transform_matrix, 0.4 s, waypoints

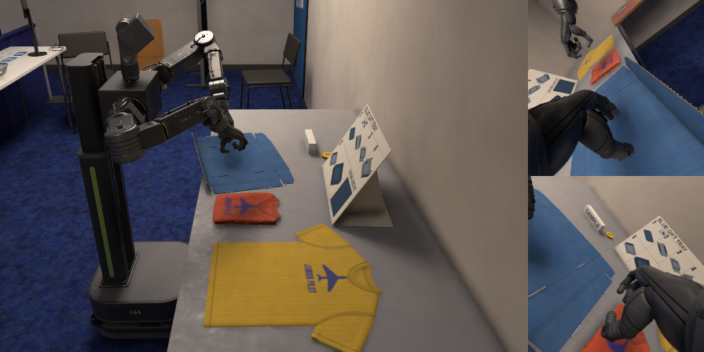R 436 -254 151, 0 0 -100, 94 34 0, 20, tips 13 17 90, 14 62 91, 5 37 63, -8 34 56, -18 33 50. L 378 18 89, -1 0 -100, -28 96 0, 50, tips 13 -8 105, 18 -71 105, 3 -71 105, -10 -71 102, -23 -72 92. Base. Camera 495 -1691 808, 3 89 -46, 100 -3 1
right matrix: -0.341 0.940 -0.002 0.436 0.940 0.341 -0.001 -0.254 0.000 -0.002 -1.000 0.151; gripper: 0.020; thumb: 0.013 0.017 0.090; index: 0.014 0.062 0.091; middle: 0.005 0.037 0.063; ring: -0.008 0.034 0.056; little: -0.018 0.033 0.050
left matrix: -0.959 -0.283 -0.010 0.378 -0.283 0.959 -0.001 0.018 0.010 0.002 -1.000 0.089; gripper: 0.050; thumb: 0.013 -0.008 0.105; index: 0.018 -0.071 0.105; middle: 0.003 -0.071 0.105; ring: -0.010 -0.071 0.102; little: -0.023 -0.072 0.092
base: 0.000 0.000 0.000

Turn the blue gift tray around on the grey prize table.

right matrix: -0.341 0.940 -0.001 0.436 0.940 0.341 -0.001 -0.255 -0.001 -0.001 -1.000 0.150; index: 0.013 0.061 0.092; little: -0.018 0.032 0.050
left matrix: -0.980 0.200 -0.009 0.361 0.200 0.980 0.000 0.018 0.009 -0.002 -1.000 0.090; thumb: 0.013 -0.007 0.105
